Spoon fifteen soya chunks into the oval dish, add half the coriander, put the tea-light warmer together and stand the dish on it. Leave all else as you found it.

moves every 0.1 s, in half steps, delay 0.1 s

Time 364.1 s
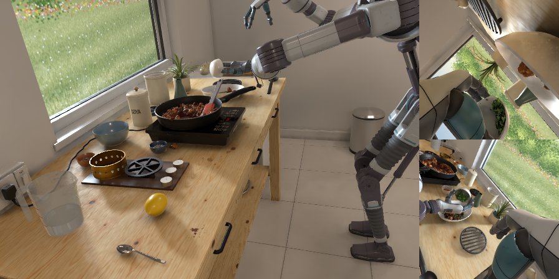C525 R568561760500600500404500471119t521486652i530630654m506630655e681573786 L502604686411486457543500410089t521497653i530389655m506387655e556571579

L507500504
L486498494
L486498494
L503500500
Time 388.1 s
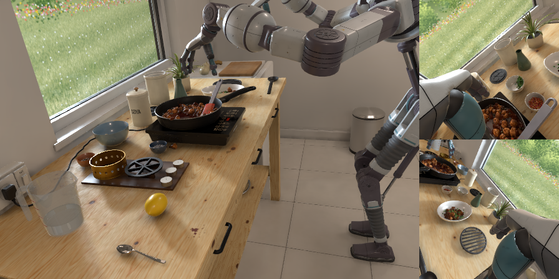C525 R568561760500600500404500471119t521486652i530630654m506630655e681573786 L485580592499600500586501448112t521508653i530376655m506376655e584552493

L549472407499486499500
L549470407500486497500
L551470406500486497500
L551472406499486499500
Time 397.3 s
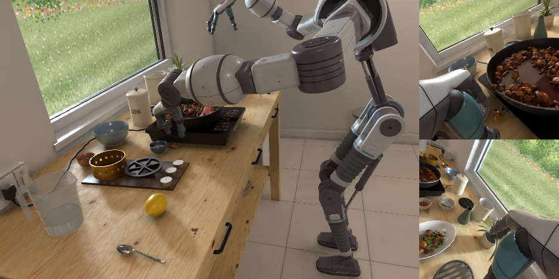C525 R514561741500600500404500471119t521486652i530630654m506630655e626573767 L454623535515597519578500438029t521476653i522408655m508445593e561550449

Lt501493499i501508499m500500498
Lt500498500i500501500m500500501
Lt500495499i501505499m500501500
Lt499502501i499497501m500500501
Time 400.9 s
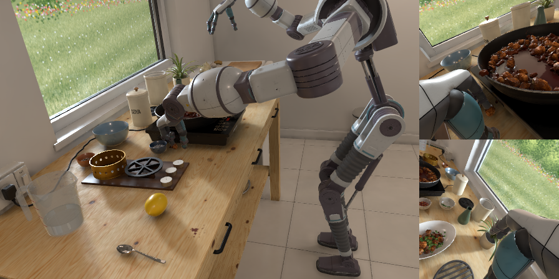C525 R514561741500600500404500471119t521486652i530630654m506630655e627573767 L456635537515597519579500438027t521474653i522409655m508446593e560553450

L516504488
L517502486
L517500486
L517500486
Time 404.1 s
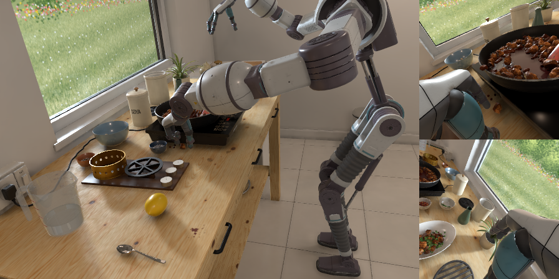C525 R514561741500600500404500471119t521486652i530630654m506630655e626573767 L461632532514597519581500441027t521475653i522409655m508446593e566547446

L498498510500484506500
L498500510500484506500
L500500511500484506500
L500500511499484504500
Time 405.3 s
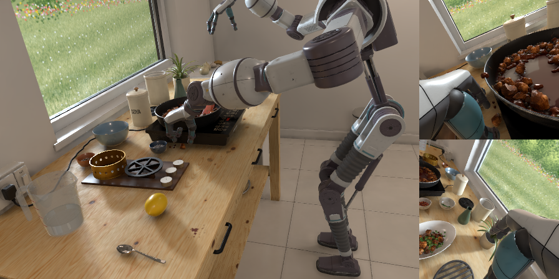C525 R514561741500600500404500471119t521486652i530630654m506630655e626573767 L460632538498598521595508471027t521475653i522409655m508446593e567547446

L500522506
L501524504
L500522503
L499512501
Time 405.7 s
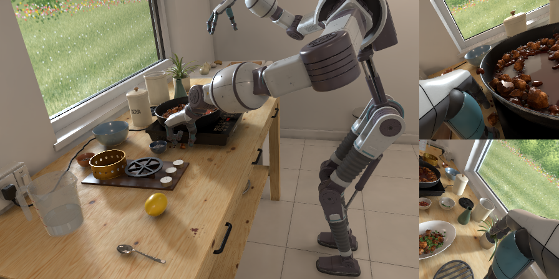C525 R514561741500600500404500471119t521486652i530630654m506630655e626573767 L460637540498598521595508471027t521475653i522409655m508446593e566549446

L499504501
hold
hold
hold
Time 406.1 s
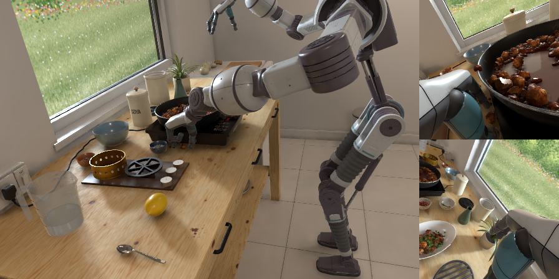C525 R514561741500600500404500471119t521486652i530630654m506630655e626573767 L459638540498598521595508471027t521475653i522409655m508446593e566549447

hold
hold
hold
hold
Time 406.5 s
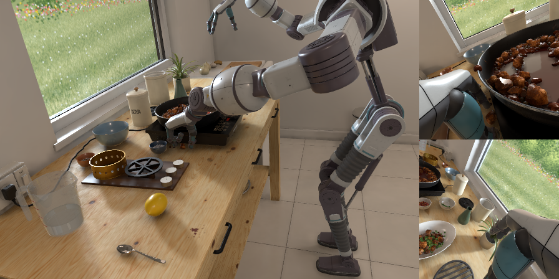C525 R514561741500600500404500471119t521486652i530630654m506630655e626573767 L459638540498598521595508471027t521475653i522409655m508446593e566549447

hold
hold
hold
hold
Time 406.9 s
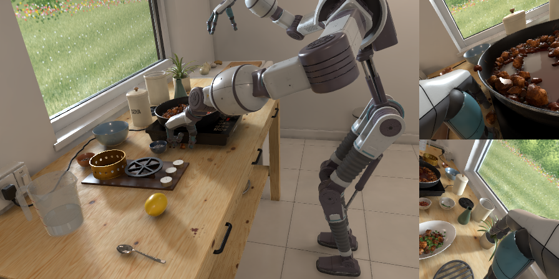C525 R514561741500600500404500471119t521486652i530630654m506630655e626573767 L459638540498598521595508471027t521475653i522409655m508446593e566549447

hold
hold
hold
hold
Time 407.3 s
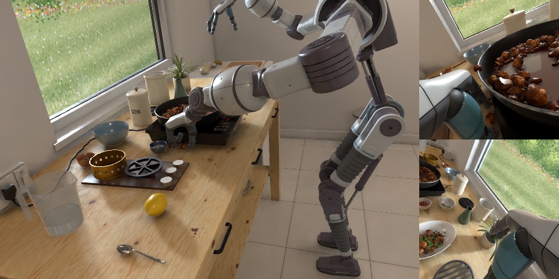C525 R514561741500600500404500471119t521486652i530630654m506630655e626573767 L459638540498598521595508471027t521475653i522409655m508446593e566549447

hold
hold
hold
hold
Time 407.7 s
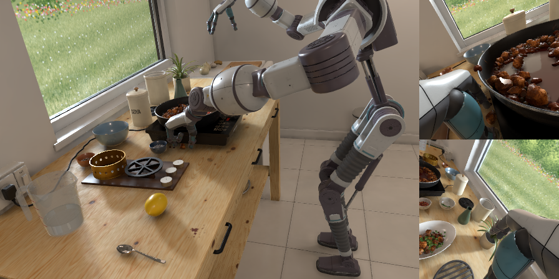C525 R514561741500600500404500471119t521486652i530630654m506630655e626573767 L459638540498598521595508471027t521475653i522409655m508446593e566549447

hold
Lt500496500i500504500
Lt500494500i500506500
hold
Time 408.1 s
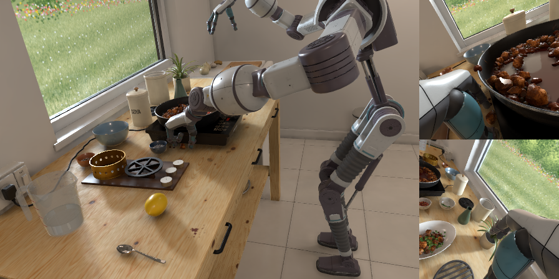C525 R514561741500600500404500471119t521486652i530630654m506630655e626573767 L459638540498598521595508471024t521473653i522411655m508446592e566549447

Lt500495500i501506500
Lt500495500i501506500
Li501506500
Lt500495500i501506500
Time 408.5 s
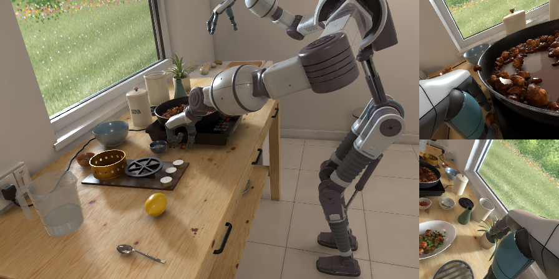C525 R514561741500600500404500471119t521486652i530630654m506630655e626573767 L459638540498598521595508471014t522466654i523419655m508446593e566549447

Lt500495500i501506500
Lt500495500i501506500
Lt499495500i500506500
Lt500498499i500502499
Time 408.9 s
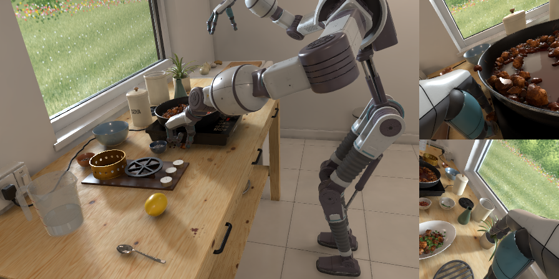C525 R514561741500600500404500471119t521486652i530630654m506630655e626573767 L459638540498598521595508471006t522462654i524425655m508446593e566549447

Lt500494498i500505498m500500498
Lt501491497i501508497m500501496
Li501508497
Lt501491498i501509498m500500496
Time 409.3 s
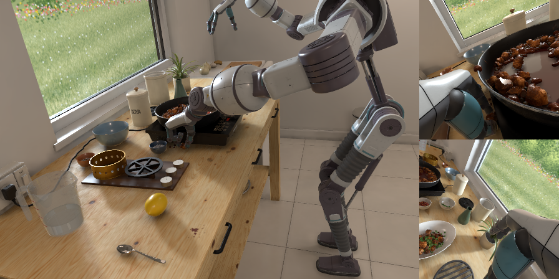C525 R514561741500600500404500471119t521486652i530630654m506630655e626573767 L459638540498598521595508471003t521460653i524426655m508446590e566549447

Lm500500496
Li501508498m500500496
Lm500500496
hold
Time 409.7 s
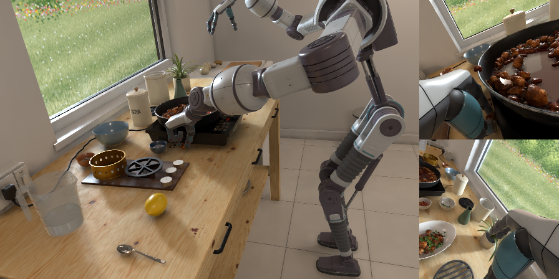C525 R514561741500600500404500471119t521486652i530630654m506630655e626573767 L459638540498598521595508471002t521459653i524427655m509446585e566549447

Lm500500496
L500494497
L500478492m500499497
L499460487t501491498i502509498m500499498
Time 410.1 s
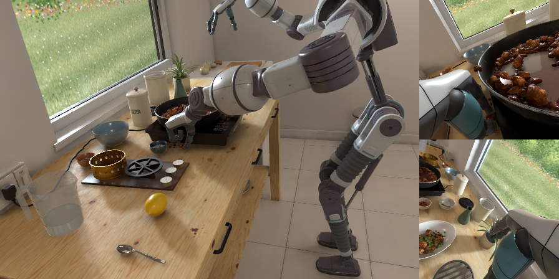C525 R514561741500600500404500471119t521486652i530630654m506630655e626573767 L459637539498598521595508471000t522458653i524428654m509446581e566548446

L499450484t500498500i500502500
L500448486t500499500i500501500m500499501
L500454486t499505502i499495502m500501508
L499470490t499501502i499498502m500501513
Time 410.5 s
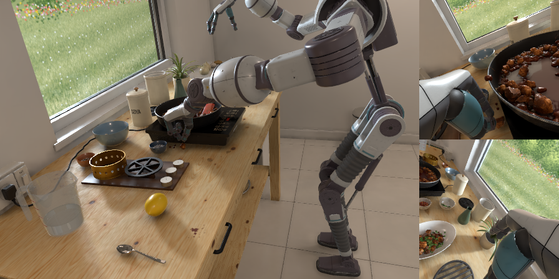C525 R514560741500600500404500471119t521486652i530630654m506630655e626573767 L459627536498598521595508471000t522453652i525434653m509445580e570544444

L500488497500500500500t499498501i500500501
Lt500495500i501505500
Lt500497500i500503500
Lt501496499i501505499
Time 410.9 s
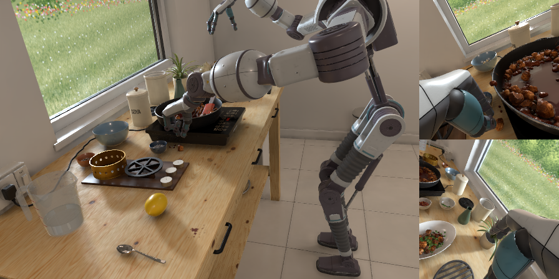C525 R514561741500600500404500471119t521486652i530630654m506630655e626573767 L459624536498598521595508471000t521452653i525433655m509446592e570543444

Lt501491497i501509497m500500496
Lt501489496i502510496
Lt500496499i500503499m500500496
Lt500497499m500500496
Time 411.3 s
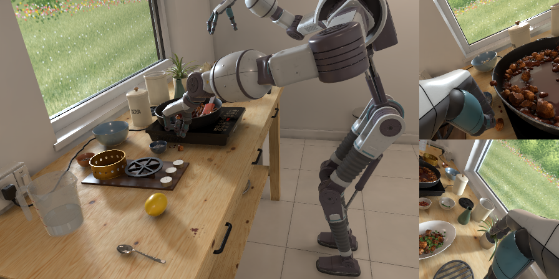C525 R514561741500600500404500471119t521486652i530630654m506630655e626573767 L459624536498598521595508471000t521450653i525435655m509446589e570543444

Lt500498499i500502499m500500496
Li501503499
hold
hold
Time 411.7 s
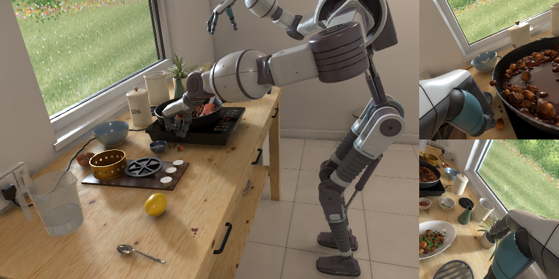C525 R514561741500600500404500471119t521486652i530630654m506630655e626573767 L459624536498598521595508471000t521451653i525434655m509446585e570543444

hold
Lm500500501
hold
hold
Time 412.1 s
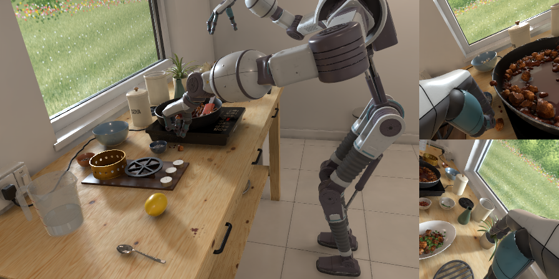C525 R514561741500600500404500471119t521486652i530630654m506630655e626573767 L459624536498598521595508471000t521451653i525434655m509446585e570543444

hold
hold
hold
hold
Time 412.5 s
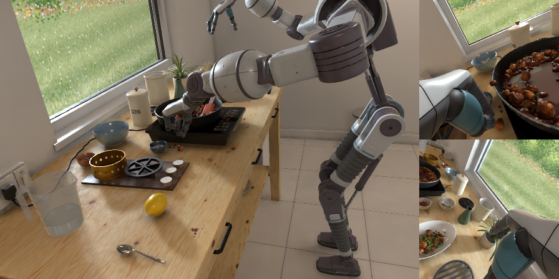C525 R514561741500600500404500471119t521486652i530630654m506630655e626573767 L459624536498598521595508471000t521451653i525434655m509446586e570543444

hold
hold
hold
hold
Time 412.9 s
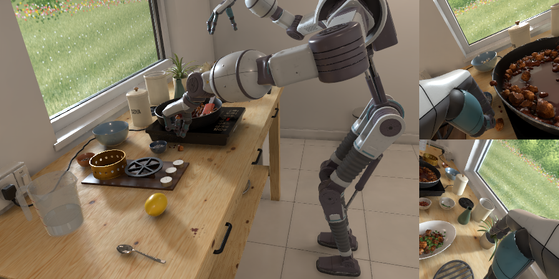C525 R514561741500600500404500471119t521486652i530630654m506630655e626573767 L459624536498598521595508471000t521451653i525434655m509446586e570543444

hold
hold
hold
Li500502499
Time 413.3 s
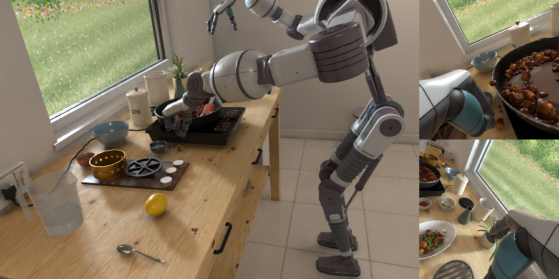C525 R514561741500600500404500471119t521486652i530630654m506630655e626573767 L459624536498598521595508471000t521451653i525434655m509446586e570543444

hold
hold
hold
hold
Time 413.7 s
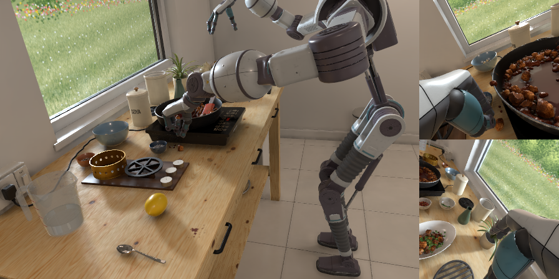C525 R514561741500600500404500471119t521486652i530630654m506630655e626573767 L459624536498598521595508471000t521451653i525434655m509446586e570543444

hold
hold
hold
hold
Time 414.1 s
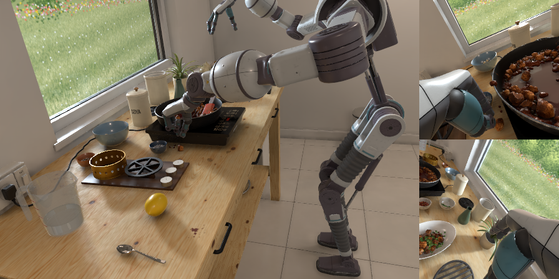C525 R514561741500600500404500471119t521486652i530630654m506630655e626573767 L459624536498598521595508471000t521451653i525434655m509446586e570543444

hold
hold
hold
hold
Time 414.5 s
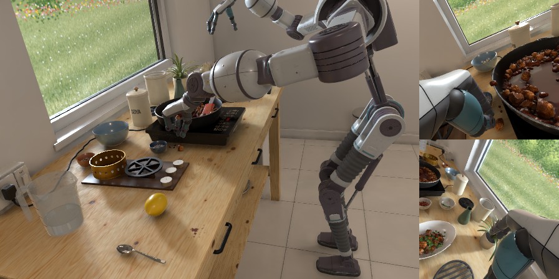C525 R514561741500600500404500471119t521486652i530630654m506630655e626573767 L459624536498598521595508471000t521451653i525434655m509446586e570543444

hold
Lt500498499
hold
hold
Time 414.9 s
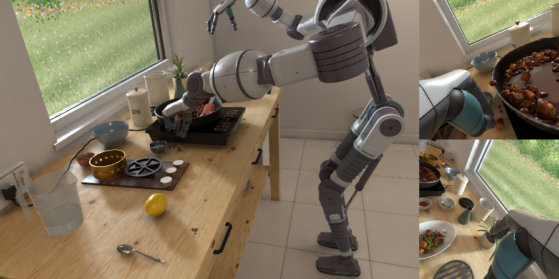C525 R514561741500600500404500471119t521486652i530630654m506630655e626573767 L459624536498598521595508471000t521451652i525434655m509446586e570543444

hold
hold
hold
hold
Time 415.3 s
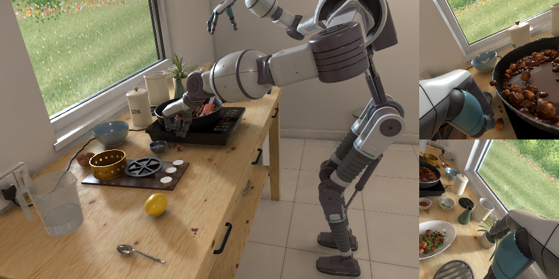C525 R514561741500600500404500471119t521486652i530630654m506630655e626573767 L459624536498598521595508471000t521451652i525434655m509446586e570543444

hold
hold
hold
hold
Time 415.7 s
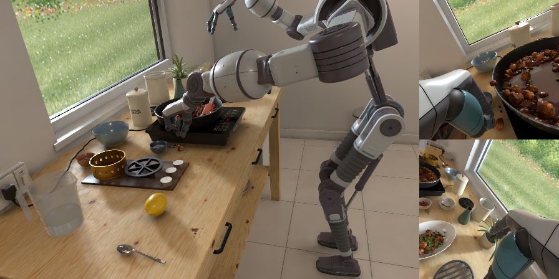C525 R514561741500600500404500471119t521486652i530630654m506630655e626573767 L459624536498598521595508471000t521451652i525434655m509446586e570543444

hold
hold
hold
hold
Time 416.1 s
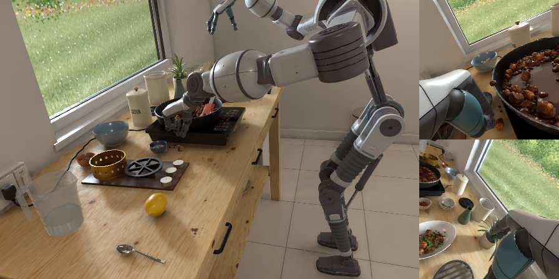C525 R514561741500600500404500471119t521486652i530630654m506630655e626573767 L459624536498598521595508471000t521451652i525434655m509446586e570543444

hold
hold
Li501503500
hold
